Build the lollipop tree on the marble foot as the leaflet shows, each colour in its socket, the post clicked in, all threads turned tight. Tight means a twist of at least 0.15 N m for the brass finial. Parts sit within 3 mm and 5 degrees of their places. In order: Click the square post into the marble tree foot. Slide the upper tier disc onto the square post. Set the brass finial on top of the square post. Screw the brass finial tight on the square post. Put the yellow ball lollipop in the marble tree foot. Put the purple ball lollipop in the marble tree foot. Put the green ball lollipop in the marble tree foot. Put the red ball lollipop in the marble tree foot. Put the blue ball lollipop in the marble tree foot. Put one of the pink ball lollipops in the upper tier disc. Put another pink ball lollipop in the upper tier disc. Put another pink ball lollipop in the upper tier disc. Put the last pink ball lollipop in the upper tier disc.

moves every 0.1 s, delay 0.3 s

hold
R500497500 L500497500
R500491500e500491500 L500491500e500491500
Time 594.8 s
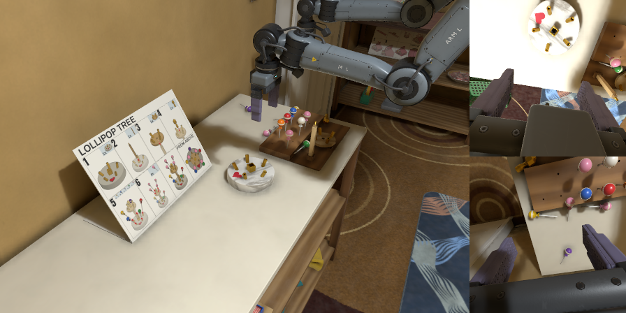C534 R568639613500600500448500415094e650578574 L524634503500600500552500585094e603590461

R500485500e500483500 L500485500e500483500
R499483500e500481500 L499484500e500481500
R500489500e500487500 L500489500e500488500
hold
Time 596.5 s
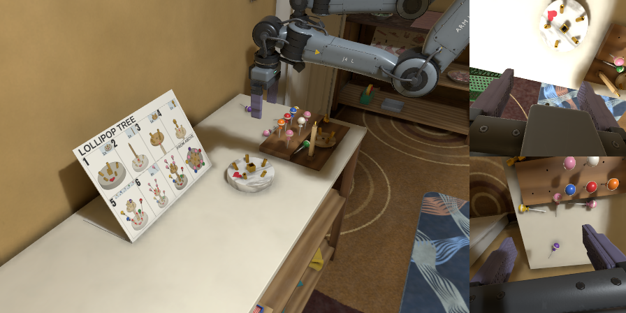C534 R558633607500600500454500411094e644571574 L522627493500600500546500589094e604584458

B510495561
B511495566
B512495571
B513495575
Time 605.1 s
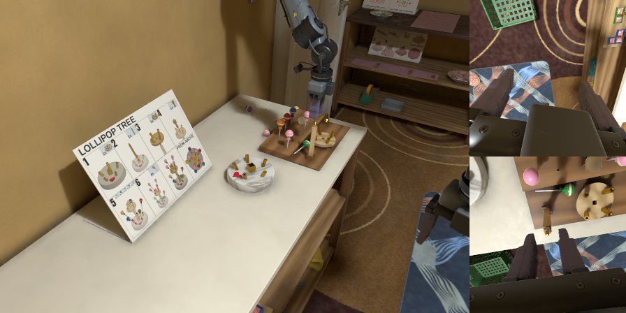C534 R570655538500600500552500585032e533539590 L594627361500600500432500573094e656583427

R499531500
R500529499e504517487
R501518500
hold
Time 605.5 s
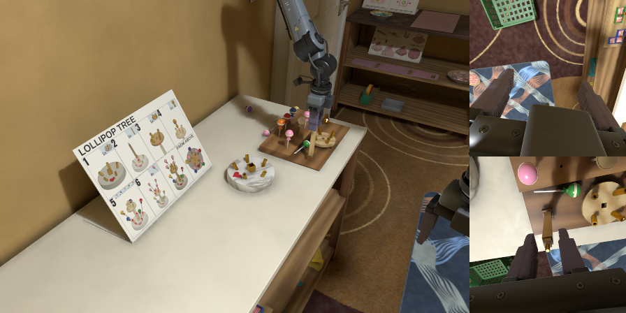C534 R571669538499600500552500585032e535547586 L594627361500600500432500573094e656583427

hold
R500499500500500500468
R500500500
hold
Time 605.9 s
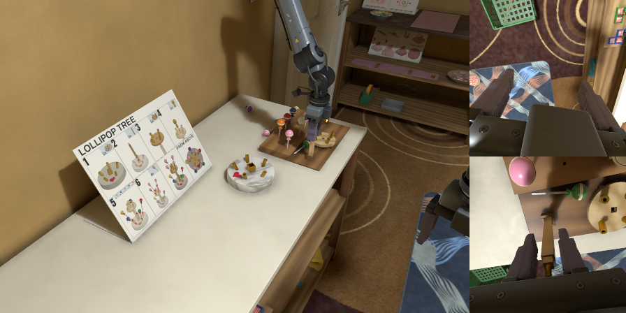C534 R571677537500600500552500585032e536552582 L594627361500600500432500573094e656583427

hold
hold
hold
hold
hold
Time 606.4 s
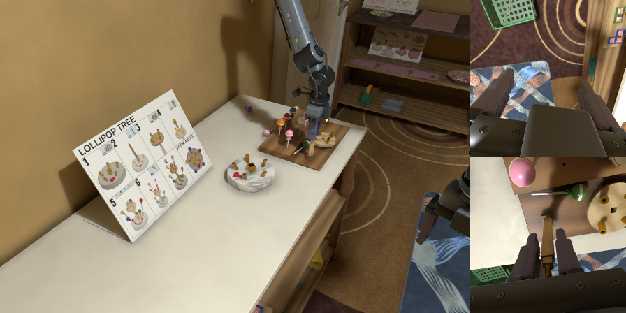C534 R571677538500600500552500585018e536552583 L594627361500600500432500573094e656583427

R500497500
R500485500
R500473500
R499467500
R499469500
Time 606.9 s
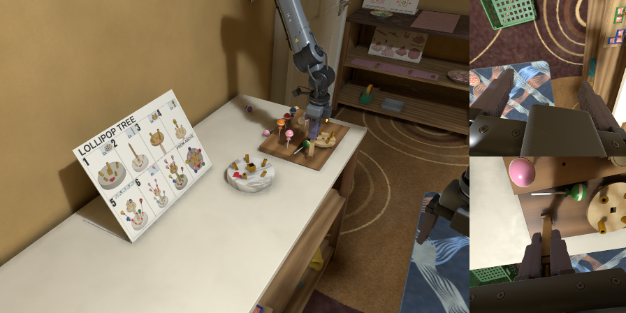C534 R571675537500600500552500585013e535550584 L594627361500600500432500573094e656583427

R500481500
hold
hold
hold
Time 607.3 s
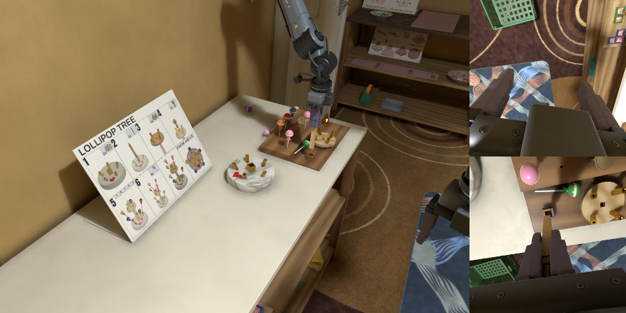C534 R571663538499600500552500585013e534544588 L594627361500600500432500573094e656583427

R481498490500505500500
R462496480500510500500
R452495476500512500500
R454495477500512500500
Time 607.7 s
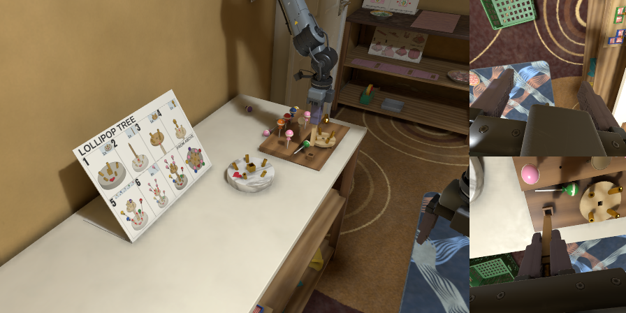C534 R571662538500600500552500585013e533543588 L594627361500600500432500573094e656583427

R455495478500512500500
R454495477501511500500e490500484
R454495477501511500500e490501482
R455495477500512500500e491500483
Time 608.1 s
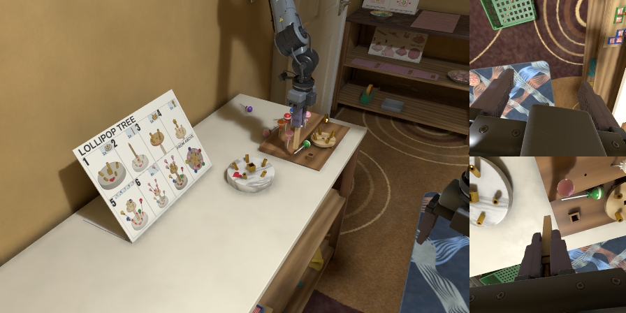C534 R552660529500600500566501575013e530541585 L594627361500600500432500573094e656583427

R456495477500512500500
R456497478500511500500
R465508482500509500500
R476518488500506501500
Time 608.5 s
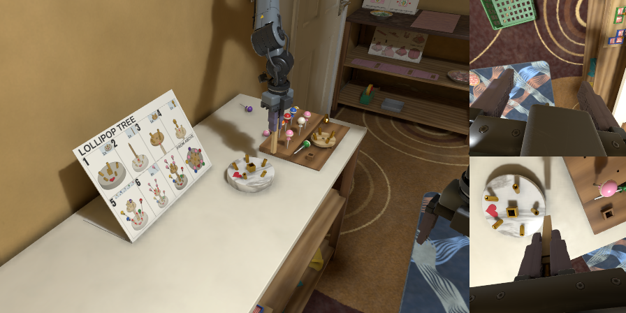C534 R532658519500600500578500562013e526541578 L594627361500600500432500573094e656584427

R488514494500503501500
R496505498
hold
hold
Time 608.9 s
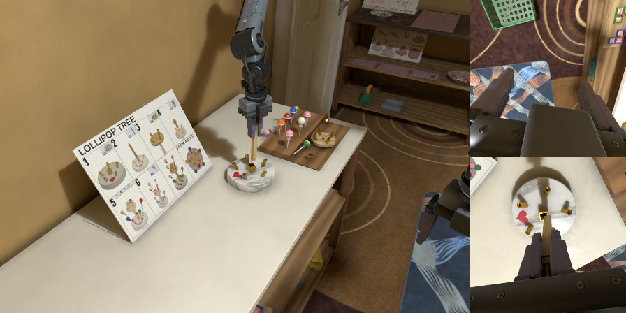C534 R516661511500600500586500551013e524545569 L594627361500600500432500573094e656584427

hold
R500502501
R500504501
R500505500
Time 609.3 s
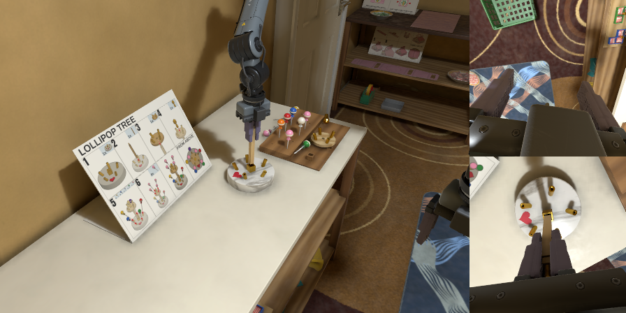C534 R516662510500600500586500550013e524546568 L594627361500600500432500573094e656584427

R500505500
R500505500
R501505500
R500505500
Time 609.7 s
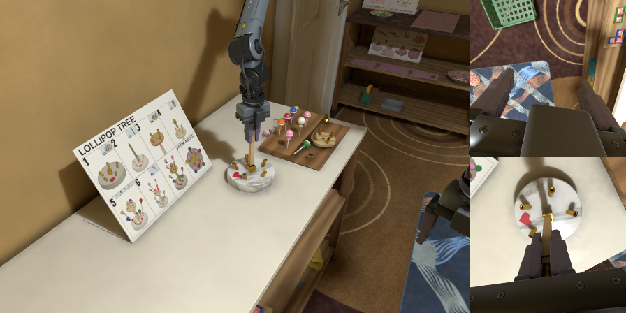C534 R515664511500600500586500550013e525547568 L594627361500600500432500573094e656584427

R500506500
R500505500
R500505500
R500505500
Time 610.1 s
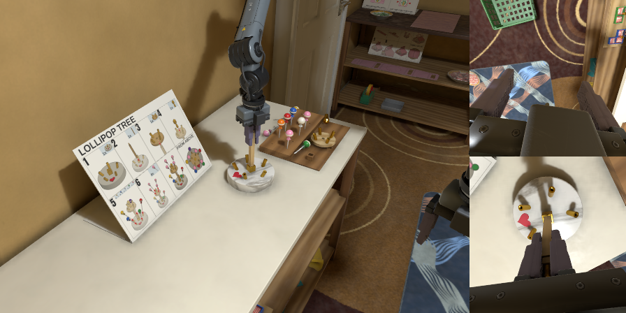C534 R515667511500600500586500550013e525548567 L594627361500600500432500573094e656584427

R500505500
R500505500
R500504500
R500504500
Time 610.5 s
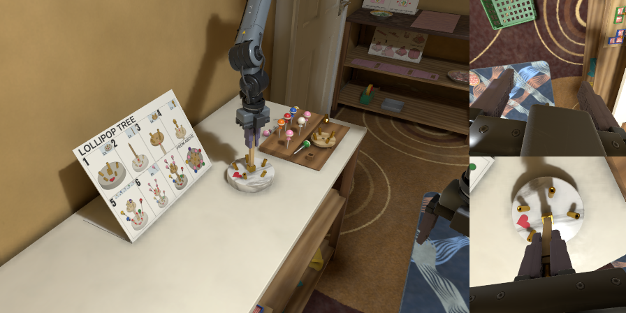C534 R516669511500600500586500550013e526549566 L594627361500600500432500573094e656584427

R500506500
R500508501
R500510501
hold
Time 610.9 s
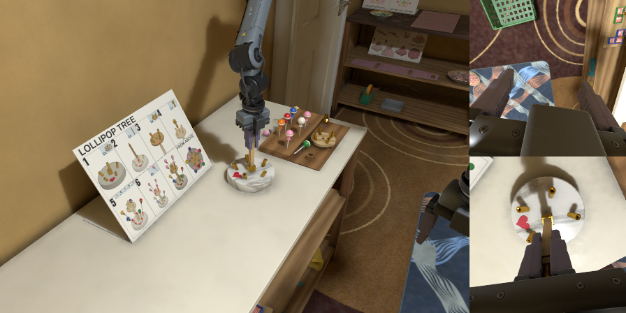C534 R515670511500600500586500550013e526550565 L594627361500600500432500573094e656584427

R500509501
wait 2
R500503501
R500498501
R500496501
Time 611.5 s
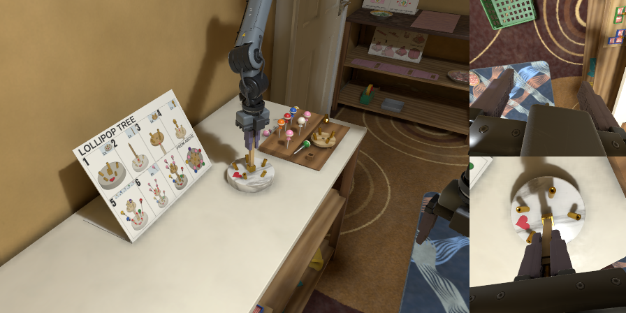C534 R515670510500600500586500550013e526550565 L594628362500600500432500573094e656584427

hold
hold
hold
R500500501
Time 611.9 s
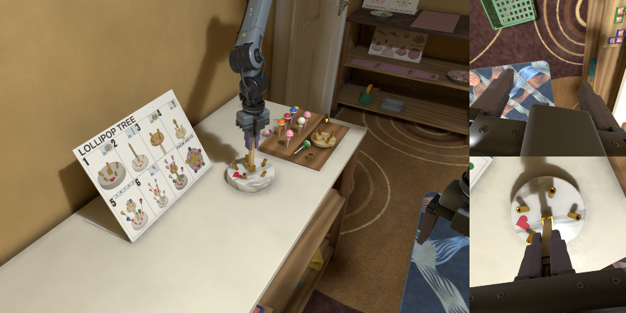C534 R516670511500600500586500550013e526550565 L594627361500600500432500573094e656584427

hold
hold
hold
R500500501500500500519
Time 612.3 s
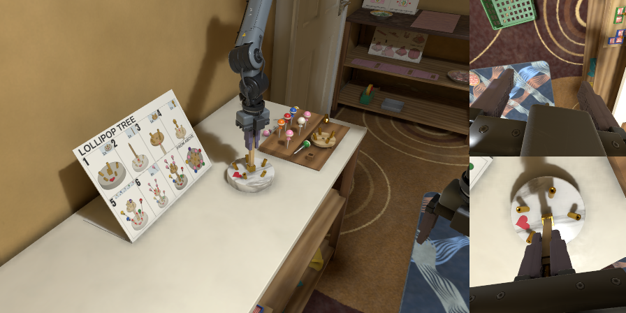C534 R516670511500600500587500550013e526550565 L594627361500600500432500573094e656584427

hold
hold
hold
hold
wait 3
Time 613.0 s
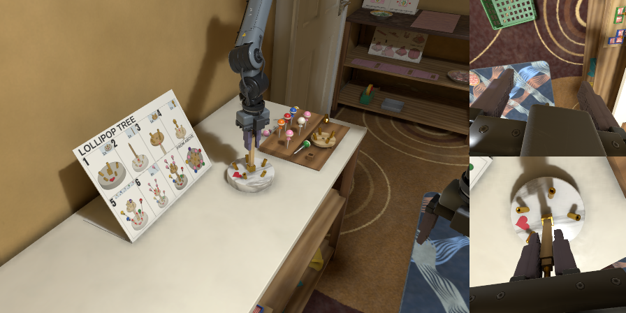C534 R516670511500600500587500550027e526550566 L594627361500600500432500573094e656584427

R500475499
R501451500
R504446504500500500497
R513456509500501499500
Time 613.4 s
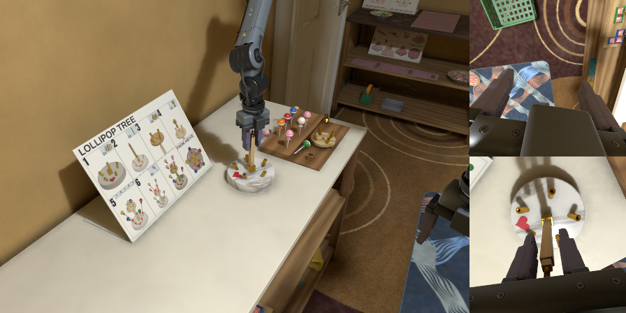C534 R516669511500600500587500550032e526550566 L594627361500600500432500573094e656584427

R527478517500503499500
R538501524501504500500
R545514528501505500500
R544517527500505500500
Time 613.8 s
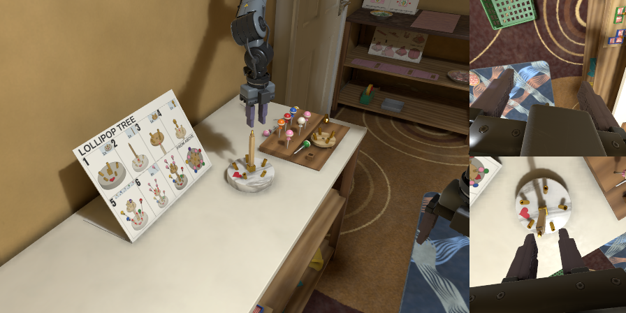C534 R519648513500600499587501549032e524540575 L594627361500600500432500573094e656584427

R543517527500505499500
R543518527500505499500
R543519527499505500500e508502512
R543518527499505500500
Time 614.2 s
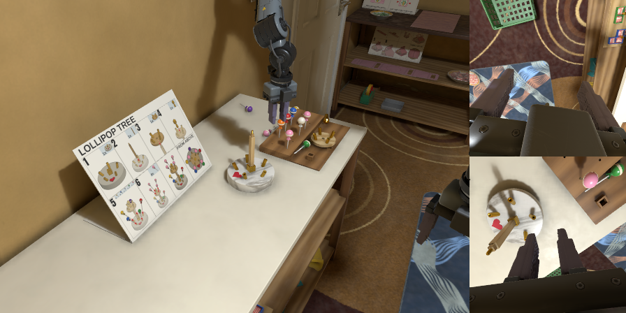C534 R539654525500600501590500543029e528539584 L594627361500600500432500573094e656584427

R542518527500505500500
R542518527500504500500
R542518527500504500500
R542518527500505500500
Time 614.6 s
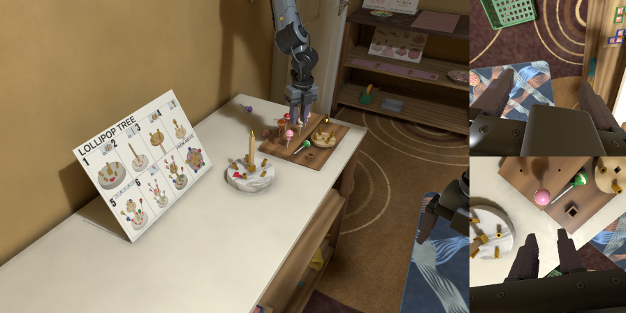C534 R560663538500600500594500534029e533541590 L594627361500600500432500573094e656584427

R543519526500505500500
R541520526500505500500
R532525520
R520529513499502500500
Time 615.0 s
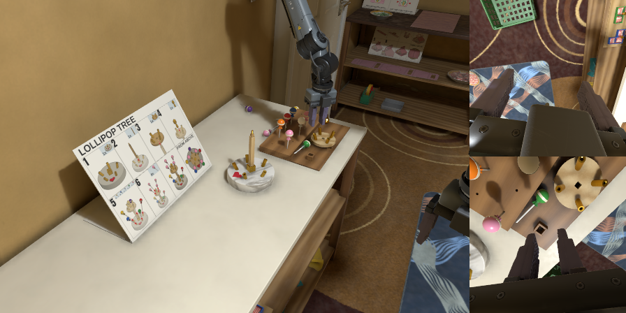C534 R577670548500600501596500528029e538545592 L594627361500600500432500573094e656584427

R509519505e507514493
R503506501
hold
hold
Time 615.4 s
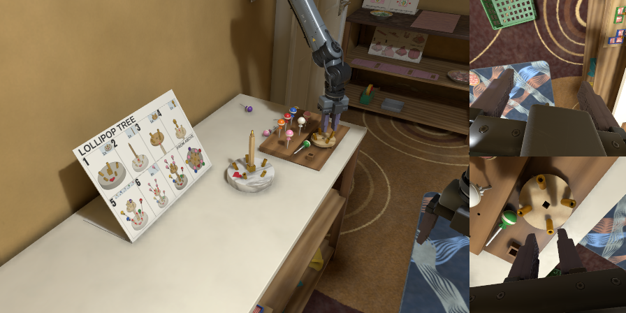C534 R589681556500600500597500524029e545554592 L594627361500600500432500573094e656584427

R500508500
R500516500
R501519500500501500500
R501518500
